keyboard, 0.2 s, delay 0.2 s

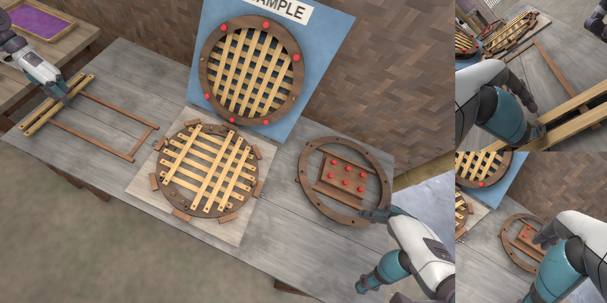R 343 453 43, 0 100 0, 37 0 93, 119, tips 21 -14 152, 30 130 154, 6 130 155. L -496 689 545, 7 100 -3, -91 8 40, 4, tips 29 -40 154, 30 -80 155, 7 -50 81. Base. Camera 729, 12 87 47, 99 -13 0

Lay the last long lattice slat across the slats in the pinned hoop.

L> a1 f3 w1
